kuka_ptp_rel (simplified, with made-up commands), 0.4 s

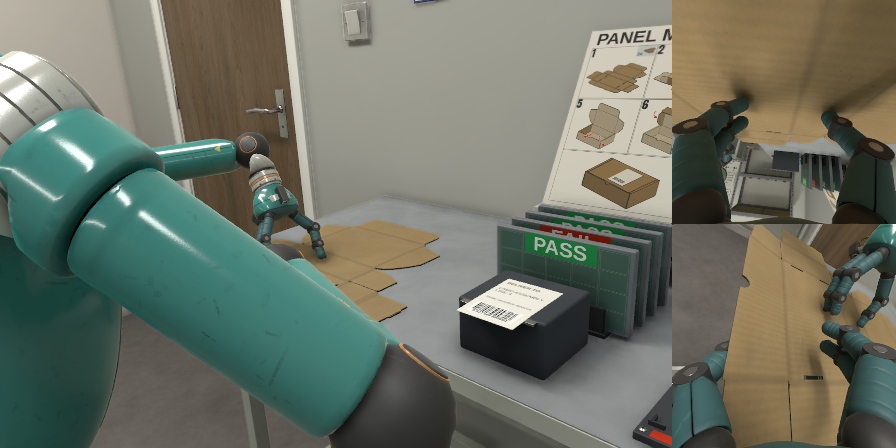R joints 41 48 -56 126 37 -34 64, 364 29 820, 30 81 -51, 87 -1 50, 84, tips 0 -52 145, 12 49 147, -12 49 147. L joints 60 48 -41 85 -87 75 36, 512 115 822, -6 -58 -81, 100 -1 -7, 82, tips 0 51 146, 12 -46 147, -12 -49 147. Torso joints 450. Base. Camera -34 -686 1192, 60 74 -31, 76 -65 -9

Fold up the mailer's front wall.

R: PTP_REL {A1 19.43, A2 -0.43, A3 0.57, A4 -9.43, A5 30.63, A6 -15.21, A7 3.93}
R: GRIP(81.3)
R: SET_thumb({thumb_x 0.0, thumb_y 0.9, thumb_z -0.4})
L: PTP_REL {A1 -0.05, A2 0.09, A3 0.03, A4 0.24, A5 -0.03, A6 -0.03, A7 0.13}
L: GRIP(96.5)
L: SET_index({index_x 0.0, index_y -2.1, index_z -0.2})
